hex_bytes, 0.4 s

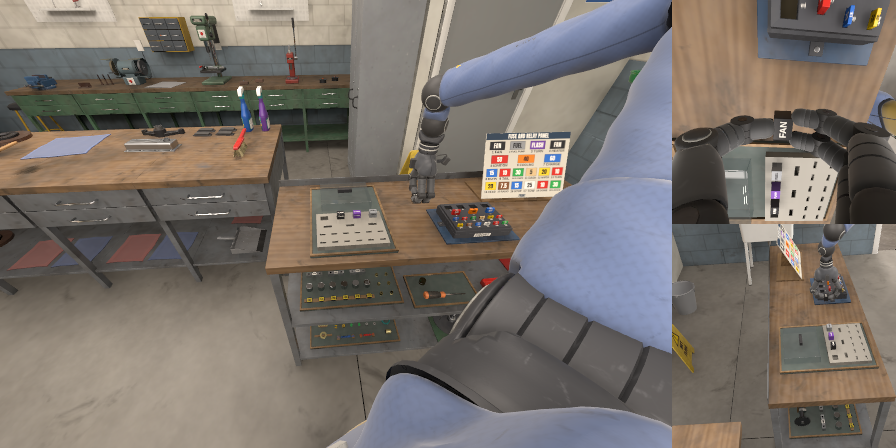R 296 507 744, -1 100 -3, 8 -3 -100, 17, tips 0 -21 158, 15 18 160, -15 18 160. Base. Head -37 40. Camera 612, 0 65 76, 100 0 0

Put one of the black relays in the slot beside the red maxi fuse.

CBA80D80B800800800FD1800800800800800800800800800800800800800800
